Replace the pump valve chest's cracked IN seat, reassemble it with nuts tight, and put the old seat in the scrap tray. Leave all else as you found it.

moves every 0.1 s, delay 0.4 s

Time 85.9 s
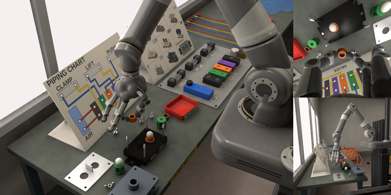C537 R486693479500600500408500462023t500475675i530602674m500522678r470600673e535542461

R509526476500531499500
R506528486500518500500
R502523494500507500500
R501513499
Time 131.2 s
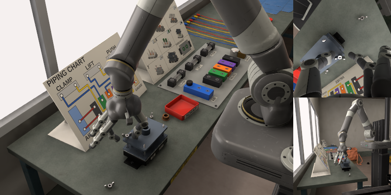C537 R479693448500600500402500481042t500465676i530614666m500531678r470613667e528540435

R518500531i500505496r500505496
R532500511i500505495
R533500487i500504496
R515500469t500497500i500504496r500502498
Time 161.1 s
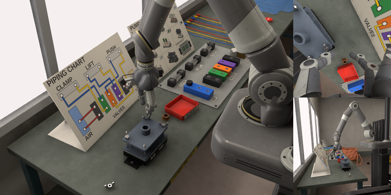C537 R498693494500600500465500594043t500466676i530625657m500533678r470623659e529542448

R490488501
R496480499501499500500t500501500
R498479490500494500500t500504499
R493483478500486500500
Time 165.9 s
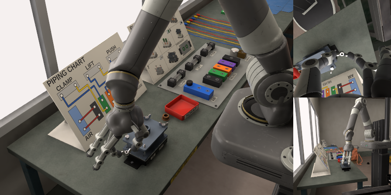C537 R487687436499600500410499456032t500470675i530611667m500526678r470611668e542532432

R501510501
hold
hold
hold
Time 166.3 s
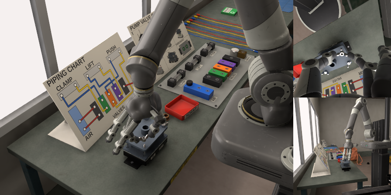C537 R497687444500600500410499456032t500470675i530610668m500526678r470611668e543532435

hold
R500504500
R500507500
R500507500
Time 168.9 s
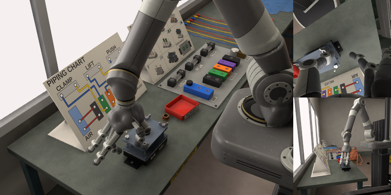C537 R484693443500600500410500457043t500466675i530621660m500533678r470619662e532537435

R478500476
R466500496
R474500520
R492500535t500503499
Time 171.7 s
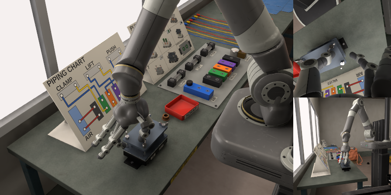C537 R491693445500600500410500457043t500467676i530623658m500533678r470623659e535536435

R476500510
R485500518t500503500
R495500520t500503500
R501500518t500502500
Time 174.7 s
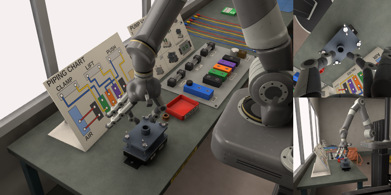C537 R500684469499600500400499494033t500468675i530622659m500525677r470619662e546532443

R525547547501517500500e478532549
R518540533501512500500
R511528519501507500500
R504514508
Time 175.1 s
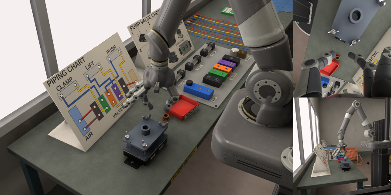C537 R513694493500600499403500526037t500468676i530622659m500529678r470624657e540539460

hold
hold
hold
hold
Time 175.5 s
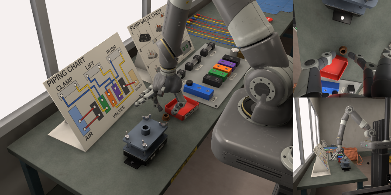C537 R520709506500600499409501541037t500468676i530622659m500529678r470625657e536549473

R498503500
R497506501
R497510501
R498512501t500504500i500503498m500496500
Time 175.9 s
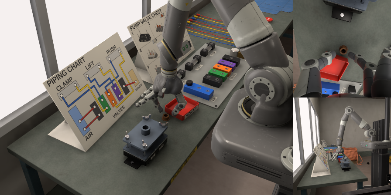C537 R520709506500600500409500541037t500468676i530622659m500529678r470625657e536549473

R499510501t500511500m500489500
R500506500t500503499i500501499m500495499r500498501
R500503499t500502500i500501499m500498500r500501500
Rt500501500m500498500r500501500
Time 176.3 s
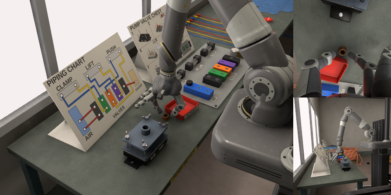C537 R519713507500600500409500541037t500468676i530622659m500529678r470625657e534552475

Rt500505499i500497502m500493498r500498502
Rt500507498i500493506m500490497r500493506
Ri500492506r500490508
Ri500492506r500492506
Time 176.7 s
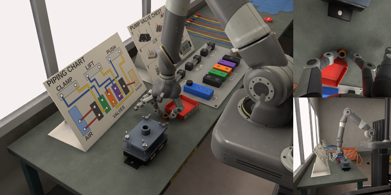C537 R519715507500600500409500541026t500473676i530624657m500523678r470624657e533553477

R500499500i500492506r500495504
R500494500i500492505r500498501
R500487501i500492505
R502478502500499500500i500492505r500499500
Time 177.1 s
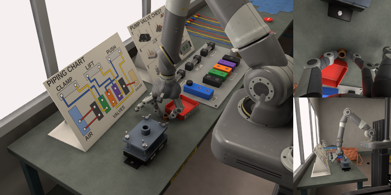C537 R519715507500600500409500541023t500475675i530617663m500521678r470613667e533553477

R505473504500497500500i500492505r500495503
R514479512500490500500i500492505r500493504
R524490520500484500500i500491504r500493504
R531498527500479500500
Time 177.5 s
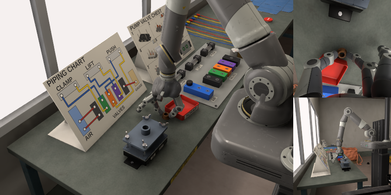C537 R519712507500600500409500541023t500475675i530609669m500521678r470608670e534551475

R533500529500477500500i500495502r500496502
R526500523500482500500
R517500515500489500500
R508500506500495499500r500498501
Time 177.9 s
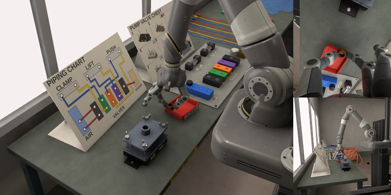C537 R527704513500600500403500523023t500475675i530598675m500521678r470602673e546545476

hold
hold
hold
hold
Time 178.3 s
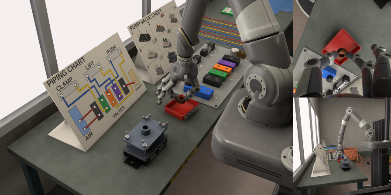C537 R537704522499600500400500499023t500475675i530595676m500521678r470599675e553546482

R500506500
R499512499
R499518499
R499520499
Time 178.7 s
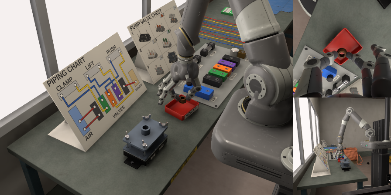C537 R537704522500600500400500499023t500475675i530594676m500521678r470598675e552546482

R500516499
R500510499
R500505499
hold
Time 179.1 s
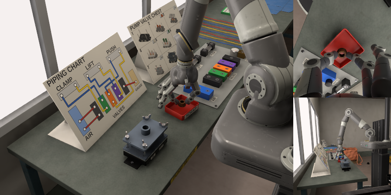C537 R537711521500600500400500499023t500475675i530594676m500521678r470598675e550551486

hold
Rt500504499m500494498r500499500
R500501500t500501500m500498500
Rt500499500m500501500r500501500
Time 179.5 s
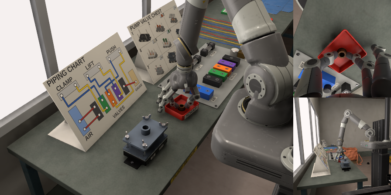C537 R537714521500600500400500499023t500475675i530594676m500521678r470598675e549553488

R500498500t500498500m500502500r500501500
R501490500t500496500m500503500
R501481500m500503500
R500468500i500506497m500504500r500505497
R500459500t500497500i500517491m500504500r500514491
R500455500t500489500i500520489m500512500r500516490
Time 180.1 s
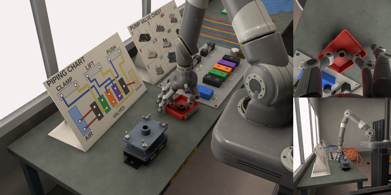C537 R537713521500600500400500499026t500474676i530594676m500523678r470598675e550551487

R499455500499499500500t500482500i500519488m500519500r500516489
R499454500i500514489m500516500r500514490
R500456500t500489500i500510492r500511492
R500465500
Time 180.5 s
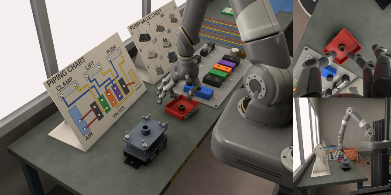C537 R537698521500600501400500499034t500470676i530605671m500528678r470606671e555541476

R500476500r500502498
R499488501i500501499r500502498
R500496501r500503497
hold
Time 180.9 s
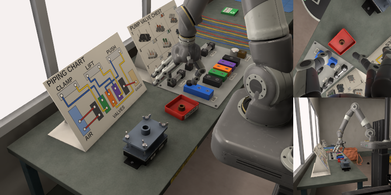C537 R537679521499600501400499498067t500454676i530622659m500544678r470623659e562532463

R500500500
Rr500504496
hold
hold
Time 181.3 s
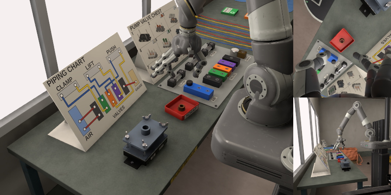C537 R537674521500600500400500498069t500453676i530624657m500545678r470622659e563531461

hold
hold
hold
hold
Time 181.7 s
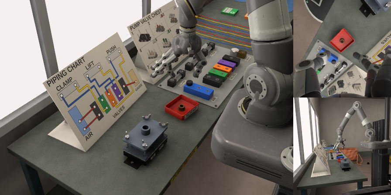C537 R537674521500600500400500498069t500453676i530624657m500545678r470622659e563531461

hold
hold
hold
hold
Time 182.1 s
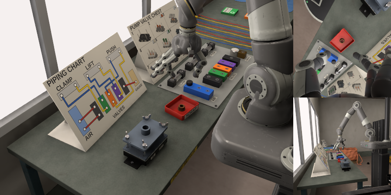C537 R537674521500600500400500498069t500453676i530624657m500545678r470622659e563531461

done
